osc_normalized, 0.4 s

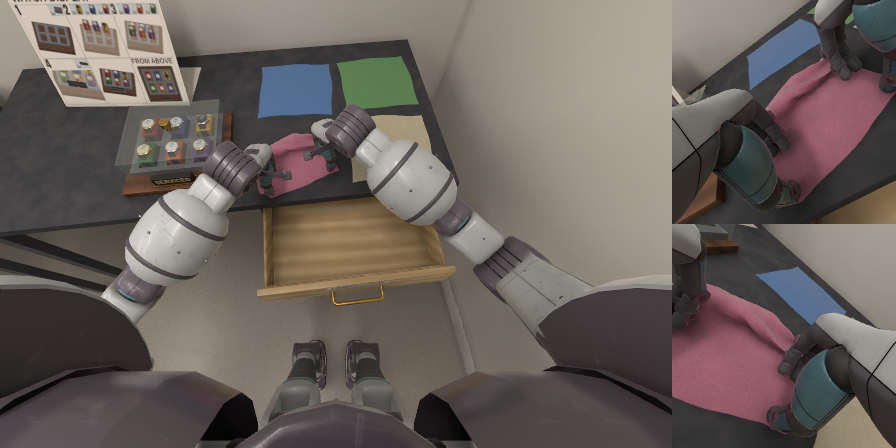R 606 30 861, 2 0 -100, 94 35 2, 46, tips 21 23 153, 30 90 155, 6 90 154. L 525 190 861, 1 -1 -100, -99 -11 -1, 45, tips 22 -25 153, 30 -90 155, 6 -91 154. Base. Head 0 66. Camera 91 0 1522, 41 0 -91, 0 -100 0

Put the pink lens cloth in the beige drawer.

[0.025, 0.008, -0.001, 0.000, 0.000, 0.000, 0.51, 0.003, 0.057, -0.011, 0.000, -0.047, -0.006, 0.000, -0.023, -0.006, 0.024, 0.003, -0.005, 0.000, 0.000, 0.000, 0.80, 0.007, -0.133, -0.027, 0.000, 0.090, -0.019, 0.000, 0.057, -0.011, 0.000, 0.000, 0.000, 0.000, 0.000]
